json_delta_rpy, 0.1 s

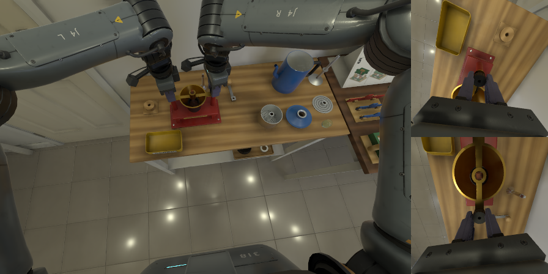R 558 -82 979, 0 0 -100, 98 18 0, 27. L 557 78 980, 0 0 -100, 99 17 0, 27. Base. Camera 212 -7 1490, 31 -4 -95, -13 -99 0

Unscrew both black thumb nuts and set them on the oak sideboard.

{"right": {"grip": 0.00}, "left": {"grip": 0.00}}
